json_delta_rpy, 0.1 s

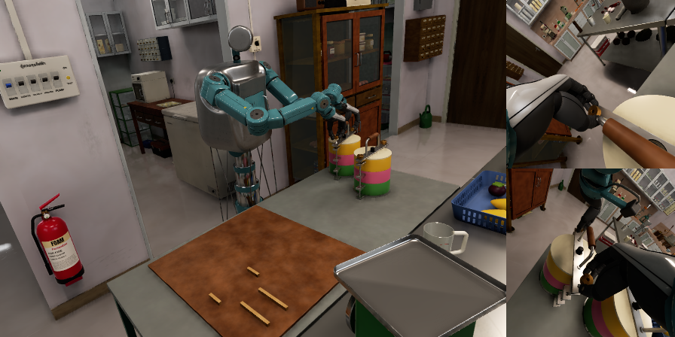R 543 -16 222, -8 9 -99, 56 83 3, 18, tips 15 29 124, 24 61 125, 6 62 125. L 565 182 203, 0 0 -100, -56 -83 0, 18, tips 15 -30 125, 24 -62 125, 6 -63 125. Base. Camera 986 -1461 714, -50 78 -38, 86 49 -11

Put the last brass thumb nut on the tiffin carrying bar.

{"right": {"position": {"x": 0.9, "y": -0.6, "z": -2.0}, "grip": 0.03}, "left": {"grip": 0.03}}
